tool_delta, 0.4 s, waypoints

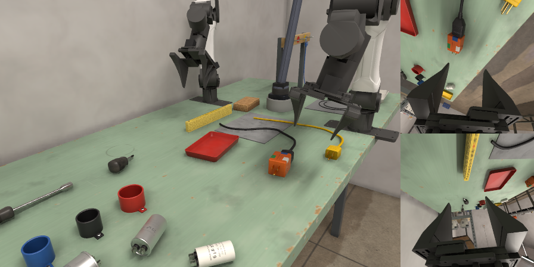R -32 218 944, -26 79 -56, 90 -2 -44, 75. L 230 239 569, -32 94 -6, 84 25 -48, 75. Camera 360, -2 39 92, 100 6 0

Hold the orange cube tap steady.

R474605505494484480500 L488435555471513503500
